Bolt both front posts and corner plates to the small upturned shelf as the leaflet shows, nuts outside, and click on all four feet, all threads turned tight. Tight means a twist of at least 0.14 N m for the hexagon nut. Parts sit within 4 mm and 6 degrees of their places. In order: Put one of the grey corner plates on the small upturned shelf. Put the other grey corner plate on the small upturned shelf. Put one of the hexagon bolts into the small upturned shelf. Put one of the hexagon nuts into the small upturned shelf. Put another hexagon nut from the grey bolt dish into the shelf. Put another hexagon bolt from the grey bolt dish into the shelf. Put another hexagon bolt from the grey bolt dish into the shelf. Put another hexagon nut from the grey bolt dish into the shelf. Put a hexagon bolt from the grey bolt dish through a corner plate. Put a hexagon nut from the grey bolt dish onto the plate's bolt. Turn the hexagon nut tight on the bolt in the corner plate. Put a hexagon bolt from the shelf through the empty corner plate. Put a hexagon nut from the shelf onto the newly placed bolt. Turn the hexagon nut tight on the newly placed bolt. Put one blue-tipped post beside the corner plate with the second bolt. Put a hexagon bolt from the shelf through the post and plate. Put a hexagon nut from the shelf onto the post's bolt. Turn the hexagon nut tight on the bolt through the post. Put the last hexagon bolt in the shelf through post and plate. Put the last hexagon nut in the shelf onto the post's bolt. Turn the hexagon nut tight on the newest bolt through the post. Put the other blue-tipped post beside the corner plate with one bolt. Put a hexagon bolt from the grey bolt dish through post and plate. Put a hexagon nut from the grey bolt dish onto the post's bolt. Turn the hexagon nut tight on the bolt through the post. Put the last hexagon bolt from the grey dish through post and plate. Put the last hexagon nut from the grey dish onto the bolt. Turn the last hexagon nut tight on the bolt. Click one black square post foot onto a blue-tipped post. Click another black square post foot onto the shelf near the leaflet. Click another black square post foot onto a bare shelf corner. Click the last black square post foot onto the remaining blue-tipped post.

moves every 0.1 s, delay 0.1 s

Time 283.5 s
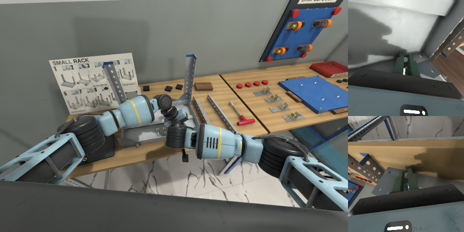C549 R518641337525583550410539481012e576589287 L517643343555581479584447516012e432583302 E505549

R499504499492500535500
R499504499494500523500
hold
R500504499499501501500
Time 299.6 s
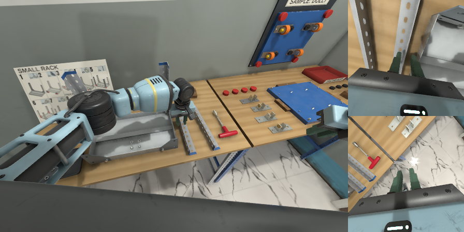C549 R612588307511594532594500466019e645545223 L509635352500600500402500479026e447565309 E505549

L500516500
L500514500
L500509500
hold
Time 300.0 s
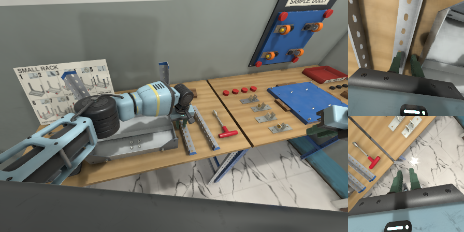C549 R612588307511594532594500466019e645545223 L509642353500600500402500480026e449568307 E505549

hold
L500500500500500500474
hold
hold
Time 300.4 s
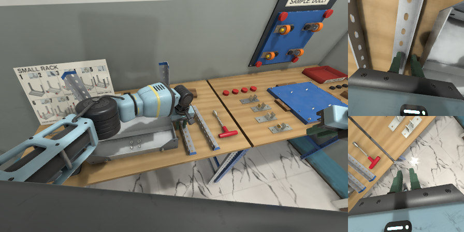C549 R612588307511594532594500466019e645545223 L509642353500600500402500480021e450569307 E505549

hold
hold
hold
L500488500
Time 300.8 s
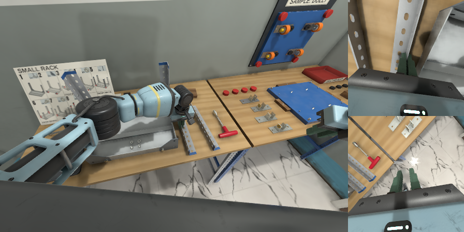C549 R612588307511594532594500466019e645544223 L509642353500600500402500479002e450569307 E505549

L501476499500500499500
L507468492500499497500
L513468480499497495500
L518465469498494492500e480487505
